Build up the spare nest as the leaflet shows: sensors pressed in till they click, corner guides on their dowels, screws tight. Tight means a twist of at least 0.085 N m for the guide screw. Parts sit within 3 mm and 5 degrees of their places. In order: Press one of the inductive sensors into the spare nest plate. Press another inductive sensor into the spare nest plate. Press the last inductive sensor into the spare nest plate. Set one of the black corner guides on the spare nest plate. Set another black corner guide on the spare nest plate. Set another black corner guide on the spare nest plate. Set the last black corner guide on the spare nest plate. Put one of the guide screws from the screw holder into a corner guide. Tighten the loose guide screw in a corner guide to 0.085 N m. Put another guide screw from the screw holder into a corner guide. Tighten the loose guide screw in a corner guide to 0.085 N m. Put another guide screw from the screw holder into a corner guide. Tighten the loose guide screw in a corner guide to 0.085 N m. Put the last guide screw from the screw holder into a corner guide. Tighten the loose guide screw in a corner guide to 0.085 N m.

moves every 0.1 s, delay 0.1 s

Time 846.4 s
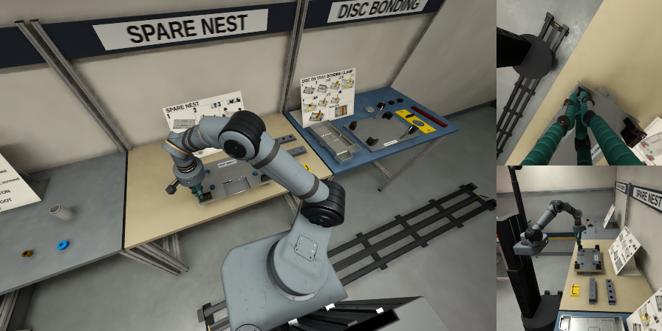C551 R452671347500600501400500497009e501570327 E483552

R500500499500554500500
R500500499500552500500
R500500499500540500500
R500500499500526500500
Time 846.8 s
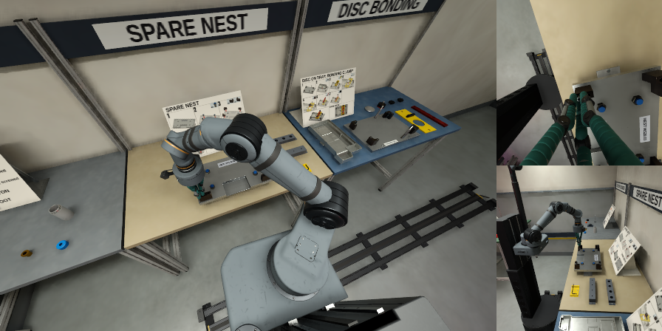C551 R452670347500600501427500568009e502572326 E483552

R500500499500519500500
R500500499500518500500
R500500499500518500500e502505498
R500500499500518500500
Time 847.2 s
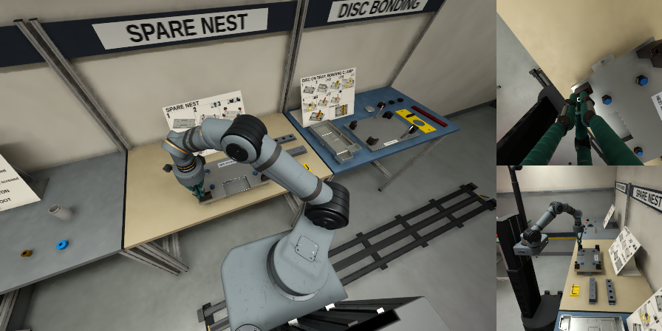C551 R452670347500600501452500587009e502573326 E483552

R500500499500518501500
R500500499500518500500
R500500499500517500500
R500500499499517500500
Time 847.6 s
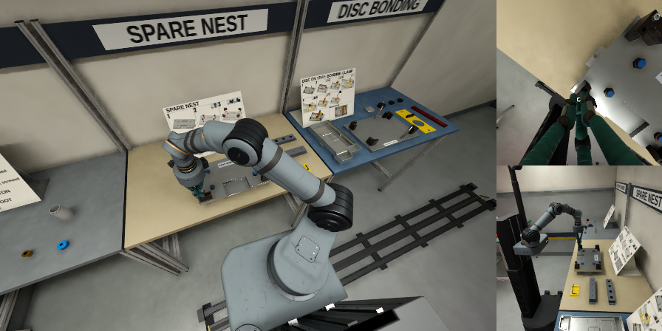C551 R452671347500600501474499597009e502575326 E483552

R500500499499518500500
R500500499500521500500
R500500499500533500500
R500500499500543500500
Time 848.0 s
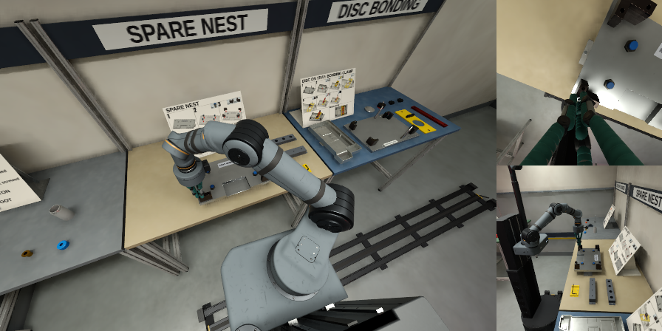C551 R452671347500600501503499600009e503575325 E483552

R500500499500530500500
R500500499500511500500
hold
hold
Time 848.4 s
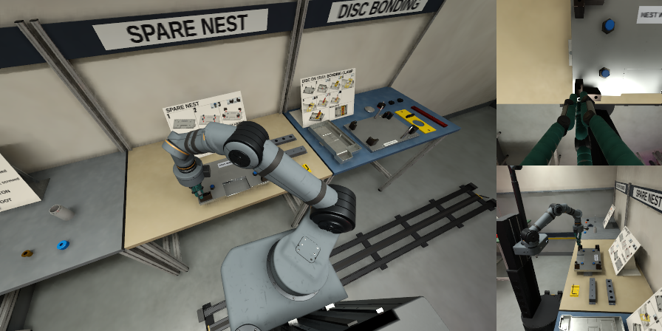C551 R452671347500600501544499590009e503576325 E483552

R500500499499495500514
R500500499499487500510
R500500499500470500500
R500500501501455500500
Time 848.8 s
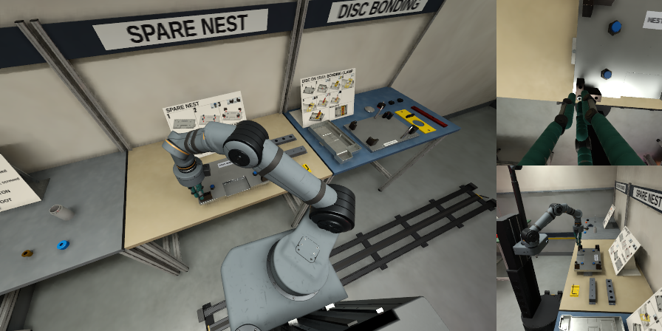C551 R452671346500600500530500595018e503576326 E483552

R500499501500448500500e500496501
R500500501500446500500
R500500501500445500500
R500499500500445500500
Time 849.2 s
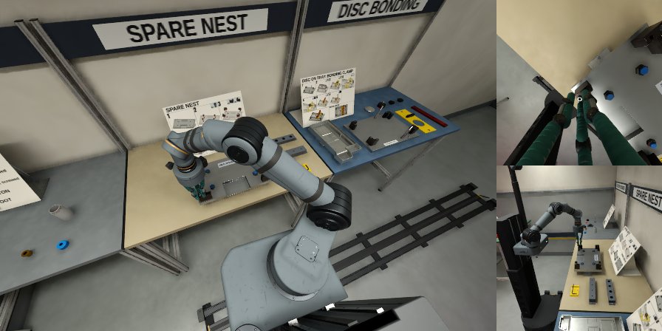C551 R452671347500600501454500589019e502574326 E483552

R500500500500446500500
R500500500500446500500
R500500500500446500500e500499500
R500500500500446500500
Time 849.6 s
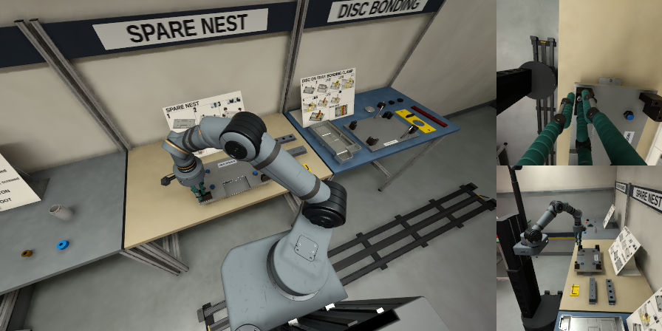C551 R452670347500600501407500535019e501571327 E483552

R500500500500446500500
R499500500500446500500
R500500501500446500500
R500500500500445500500
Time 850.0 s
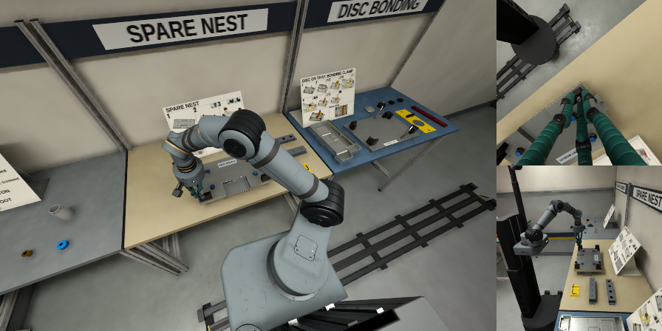C551 R452670347500600501415500447019e501570327 E483552

R501500500500445500500
R500500500500446500500
R500500500500447500500e499498501
R500500500500446500500
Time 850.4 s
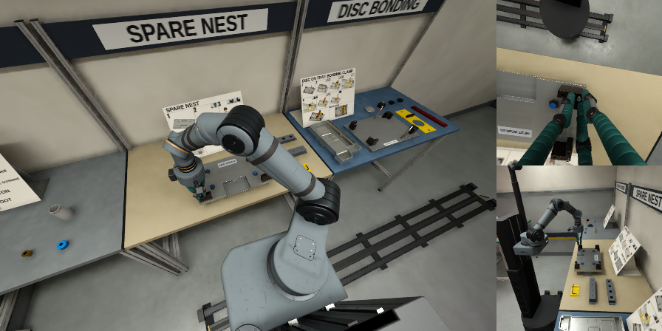C551 R452670347499600500482500402019e500567328 E483552

R500499500500446499500
R500499500501446500500
R500500500501445500500
R500500500500446500500
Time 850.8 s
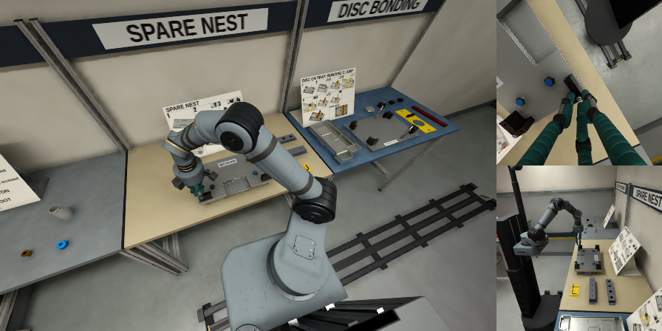C551 R452670347499600501551501414019e500566328 E483552

R500500500500446499500e499501501
R500500500500446500500
R500500500500446500500
R500500501501449500500
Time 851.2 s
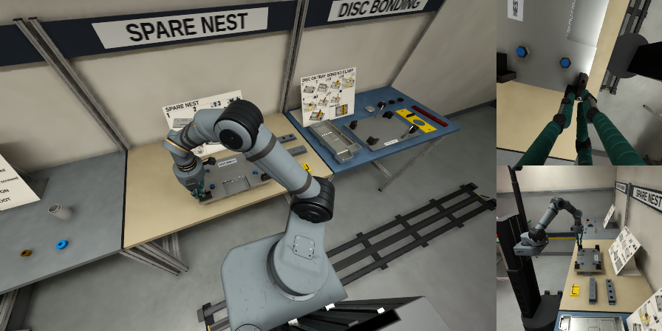C551 R452669347499600500599501489019e499565328 E483552

R500501500500468500500
R500500500500489500500
hold
hold
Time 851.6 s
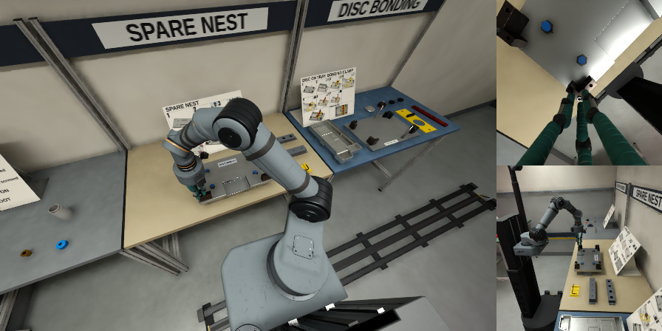C551 R452669347500600500596500528019e498564328 E483552

R500500500500505500481
R500500500500512500500
R500500500500529500500
R500500500500546500500
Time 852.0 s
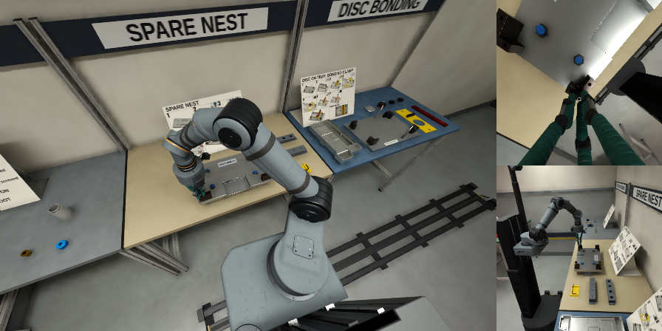C551 R452669347500600500598500520014e499564328 E483552

R500500500500553500500
R500500500500554500500
R500500500499554500500
R500500500499554500500
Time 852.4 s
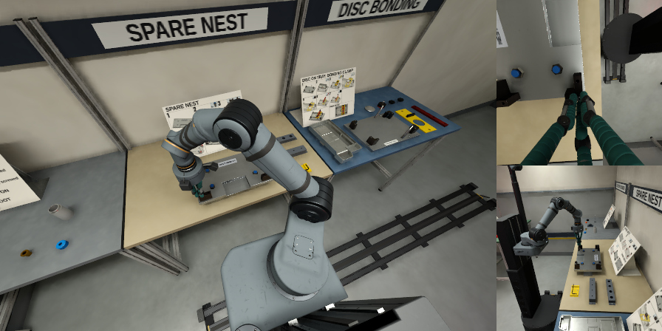C551 R452669347500600501580501440009e499564328 E483552

R500500500500554500500
R500500500500554500500
R500500500500554500500
R500500500500554500500
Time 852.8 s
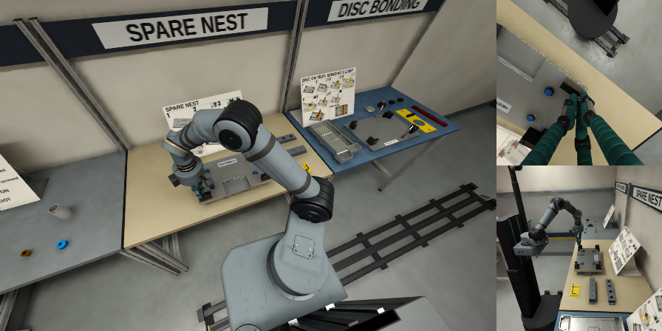C551 R452669347500600501510501400009e499565328 E483552

R500500500500554501500
R500500499500554501500
R500500499500554500500
R500500499499554500500
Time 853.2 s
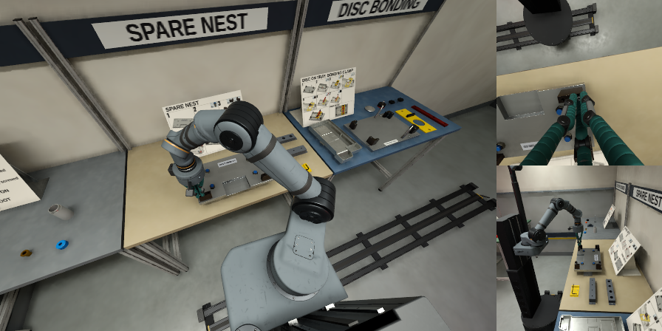C551 R452670347500600501434501425009e499565328 E483552

R500500499499554500500
R500500499500555500500
R500500499500554500500e509519494
R500500499500554500500
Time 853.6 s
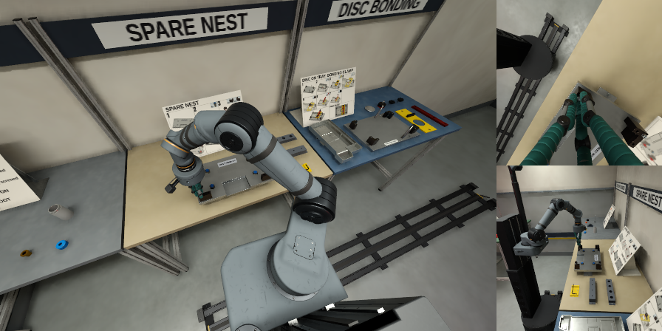C551 R452670347500600500401500488009e499566328 E483552

R500500499501554501500
R500500499500554501500
R500500499500554500500
R500500499500551500500
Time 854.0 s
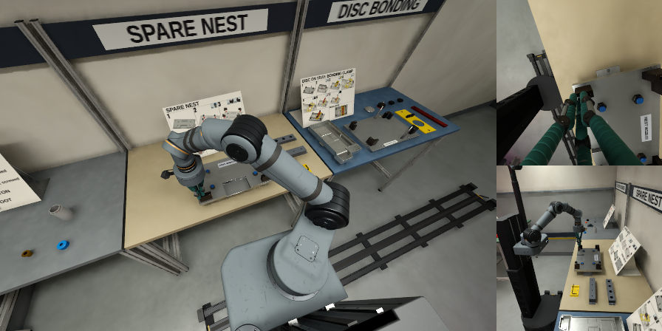C551 R452671347500600501431500572009e502573326 E483552

R500500499500539500500
R500500499500526500500
R500500499500519500500
R500500499500517500500e502506498
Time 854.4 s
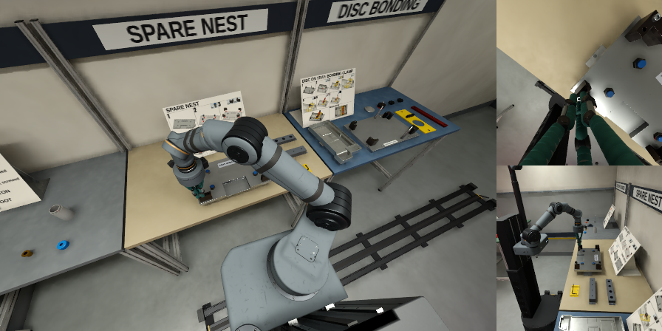C551 R452671347500600501474499596009e502574326 E483552

R500500499500518500500
R500500499500518500500
R500500499499518500500
R500500499499517500500
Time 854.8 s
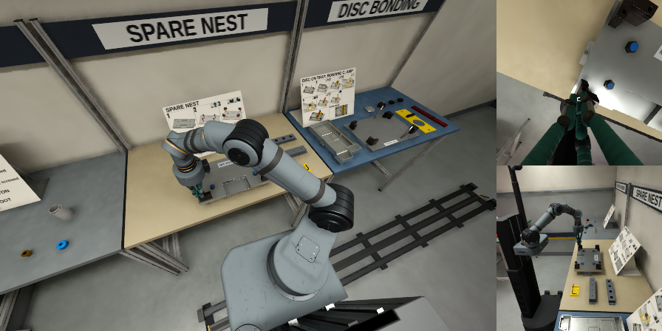C551 R452670347500600501504499600009e503575325 E483552

R500500499500517500500
R500500499500518500500
R500500499500518500500
R500500499500516500500
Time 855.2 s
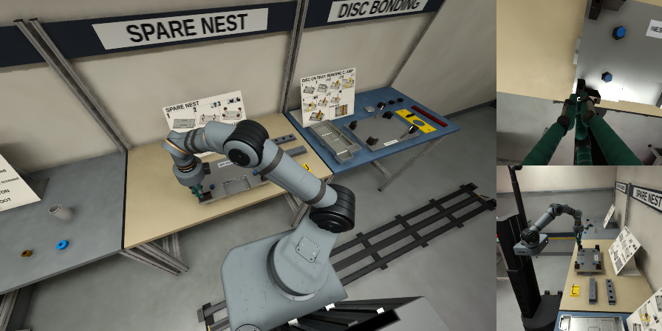C551 R452670347500600501528499596009e503576325 E483552

R500500499500510500500
hold
hold
R500500499500495500514
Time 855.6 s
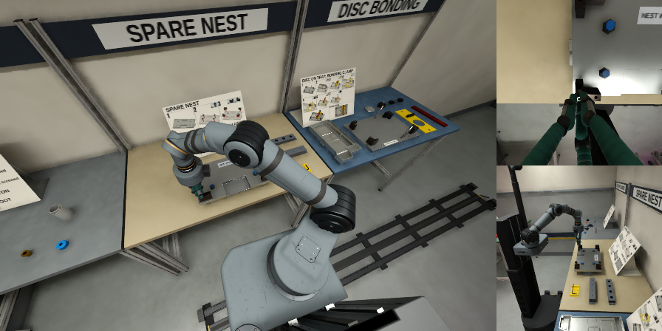C551 R452670347500600501543499590009e503576325 E483552

R500500499500488500510
R500500499500471500500
R500500501500454500500
R500500501500447500500
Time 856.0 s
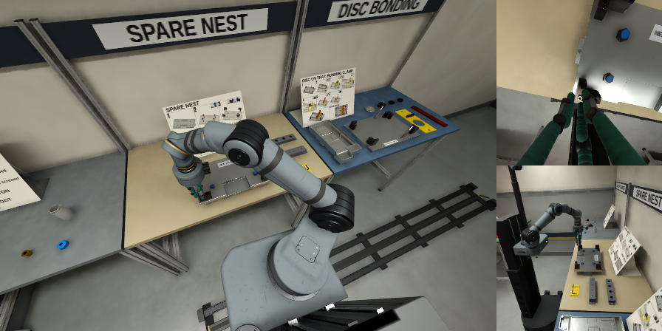C551 R452670346500600501512499599019e503575325 E483552

R500500501500446500500
R500499501500446500500
R500500500500445500500e499497501
R500500500500446500500
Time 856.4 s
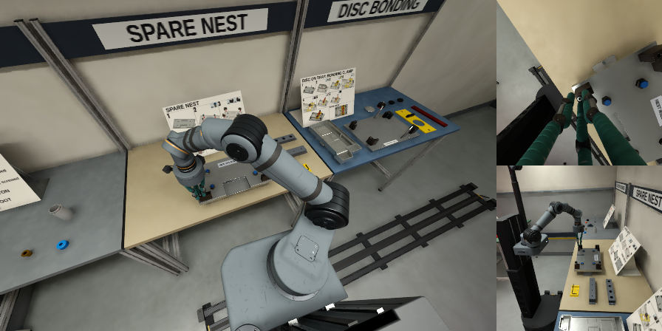C551 R452670347500600501436500576019e502572326 E483552

R500500500500446500500
R500500500500446500500
R500500500500446500500
R500500500500446500500
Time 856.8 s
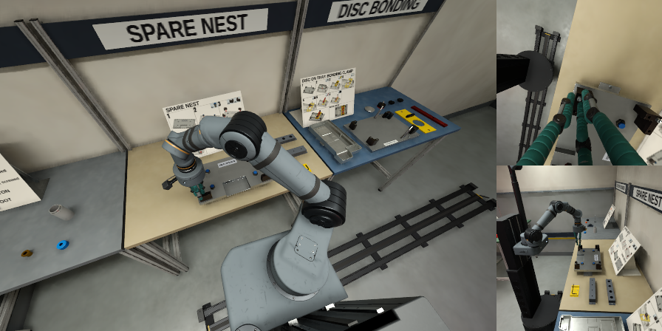C551 R452670346500600501400500505019e501571327 E483552

R500499501500446500500e499500501
R500500501500445500500
R500500500500445500500
R500500500500446500500
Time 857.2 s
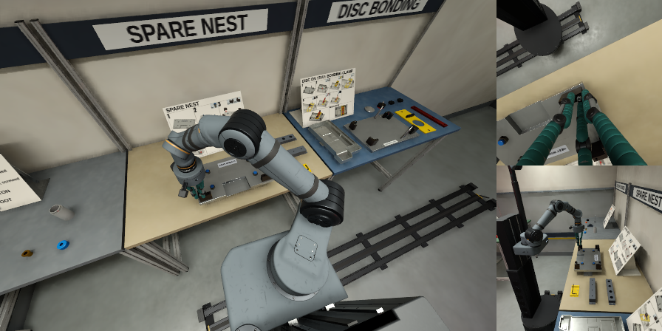C551 R452671347500600500422500437019e501570327 E483552

R500500500500446500500
R500500500501446500500
R500500499501446500500
R500500500500446499500
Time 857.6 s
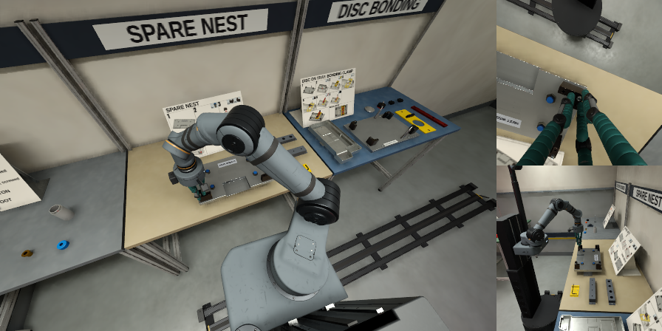C551 R452671347499600501504501400019e500567328 E483552

R500500500500446499500e499499500
R500500500500446500500
R501499500500446500500
R500499500500446500500
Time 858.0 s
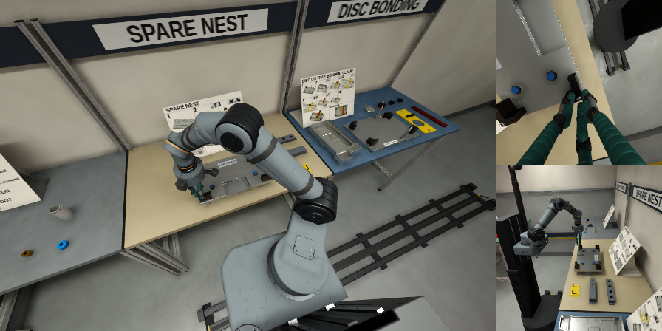C551 R452670347500600500576501435019e499566328 E483552

R499500501500446500500
R500501500500446500500
R500500500501449500500
R500500500501468500500e501501499
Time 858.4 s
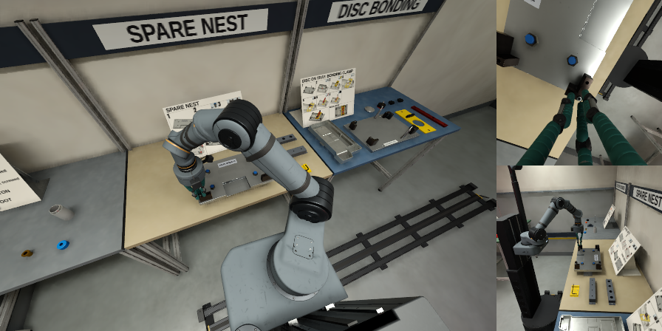C551 R452671347500600500599500511019e498565329 E483552

hold
hold
hold
R500500500500504500481
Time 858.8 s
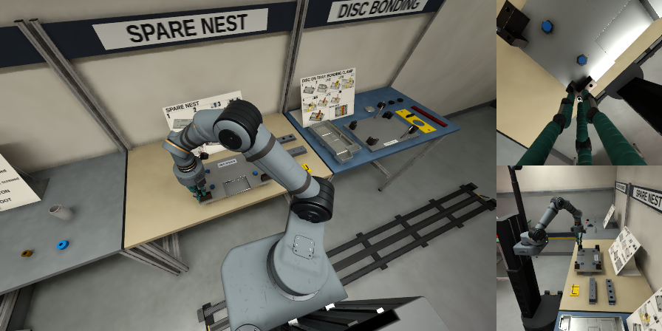C551 R452670347500600501596500529019e498565328 E483552

R500500500500512500500
R500500500500529500500
R500500500500546500500
R500500500500553500500
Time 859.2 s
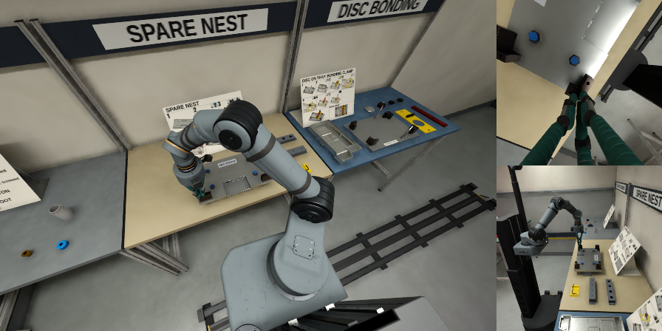C551 R452670347500600501600500497010e499565328 E483552

R500500500499554500500
R500500500499554500500
R500500500500555500500
R500500500500555500500
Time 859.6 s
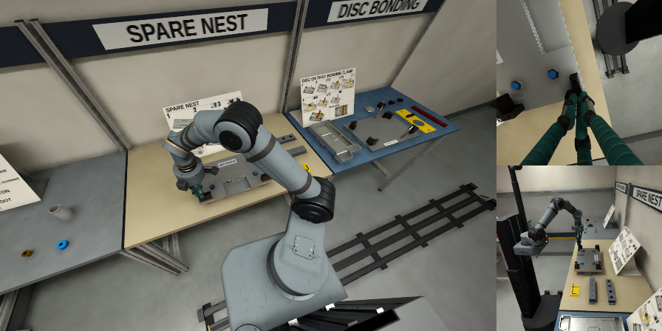C551 R452670347500600501566501425009e499565328 E483552

R500500500500554500500
R500500500500554500500
R500500500500554500500e505508497
R500500500500554501500
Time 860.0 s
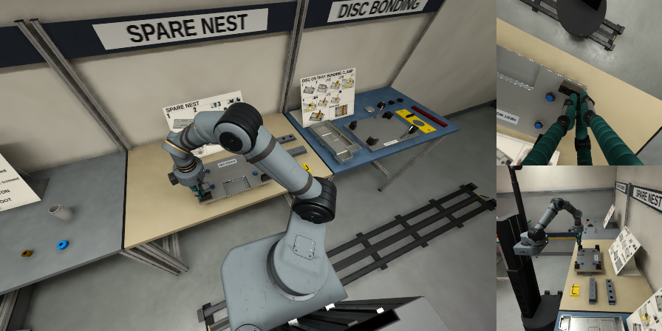C551 R452670347500600501490501401009e499566328 E483552

R500500500500554501500
R500500500500554500500
R500500500500555500500
R500500499500555501500e503505498
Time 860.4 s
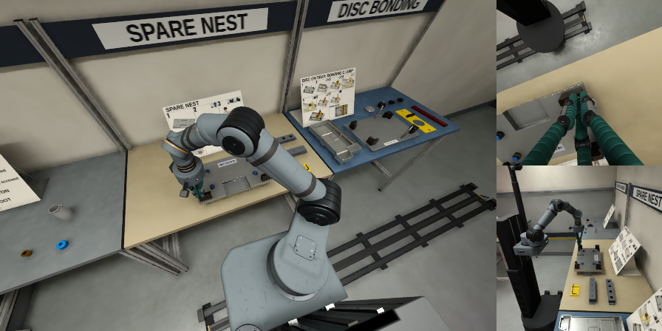C551 R452670347500600501420501440009e500568327 E483552

R500500499500554501500
R500500499500554501500
R500500499499554500500
R500500499499554500500e503506499
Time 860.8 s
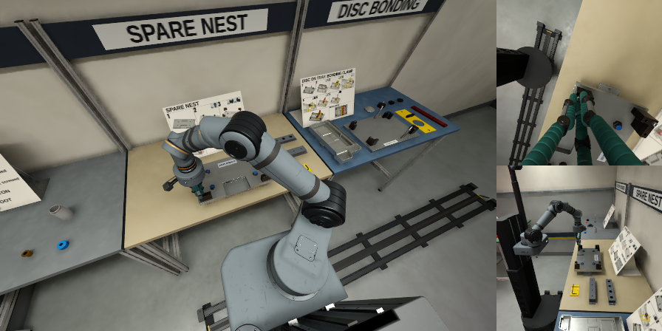C551 R452671347500600501400500508009e501571327 E483552

R500500499500554500500
R500500499500554500500
R500500499500552500500
R500500499500539500500
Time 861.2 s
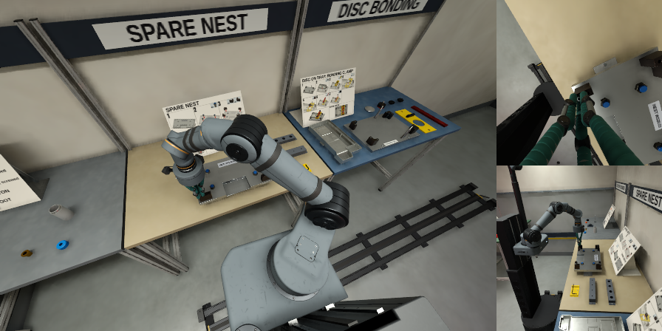C551 R452670347500600501439500579009e502572326 E483552

R500500499500526500500
R500500499500519500500
R500500499500518500500e502505498
R500500499500518500500
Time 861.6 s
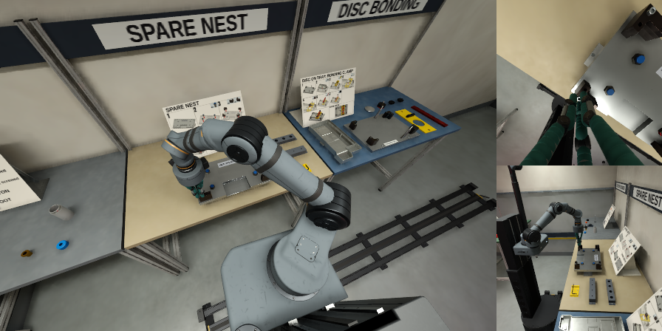C551 R452670347500600501484499599009e502573326 E483552

R500500499500518500500
R500500499500517500500
R500500499499517500500
R500500499499518500500
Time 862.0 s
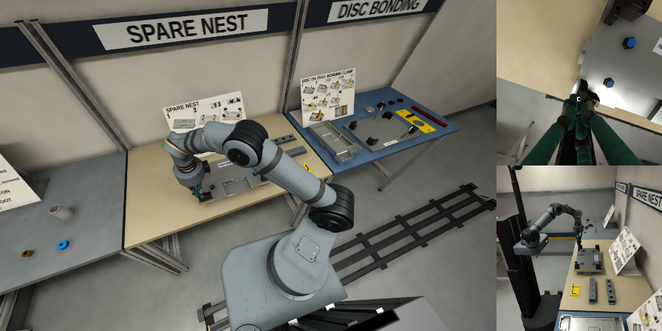C551 R452671347500600501511499599009e503575325 E483552

R500500499500518500500
R500500499500518500500
R500500499500517500500
R500500499500510500500
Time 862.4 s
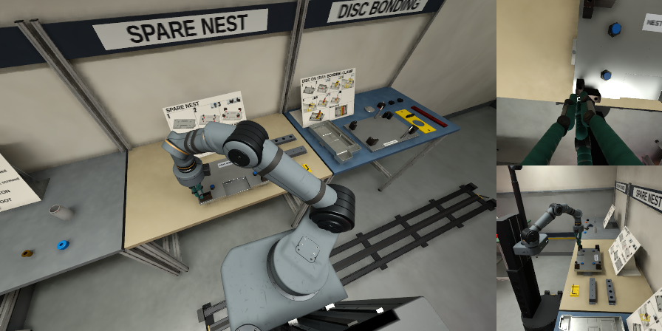C551 R452671347500600501538499593009e503576325 E483552

hold
hold
R500500499500495500514
R500500499500488500510
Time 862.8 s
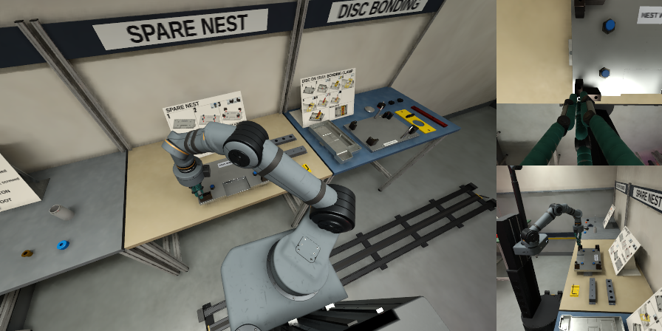C551 R452671347500600501543499590009e503576325 E483552

R500500500500471500500
R500499501500455501500
R500500501500447500500
R500500500500446500500e497497502
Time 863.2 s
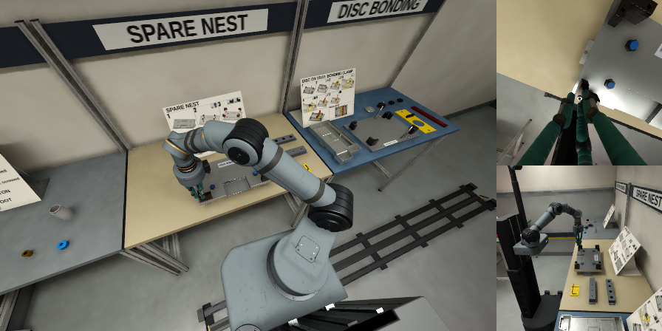C551 R452671347500600500493500600019e503575326 E483552

R500500501500446500500
R500500500500446500500
R500500500500446500500
R500500500500445500500
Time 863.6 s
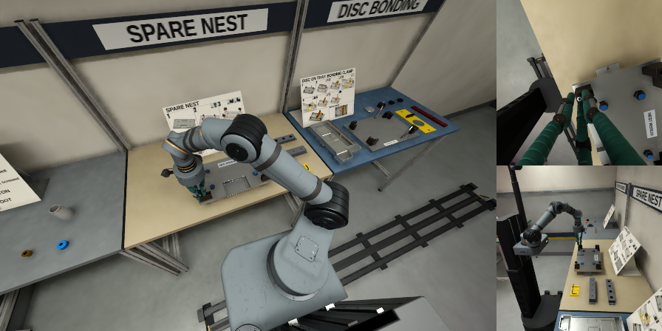C551 R452671347500600500429500570019e502572327 E483552

R500499500500445500500e500499500
R500499500500446500500
R501500500500446500500
R500500500500446500500
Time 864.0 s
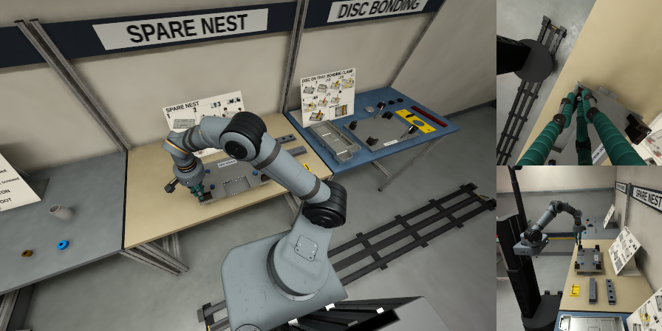C551 R452670347500600501401500484019e501571327 E483552

R499500501500446500500
R500500501500446500500
R501500500500446500500
R500500500500446500500
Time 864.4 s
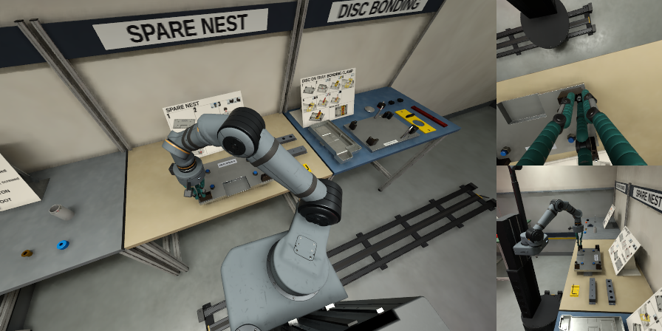C551 R452670347500600501436500423019e500569327 E483552

R500500499500446500500
R500500500500445500500e498499501
R500500500501445500500
R500500500501446500500
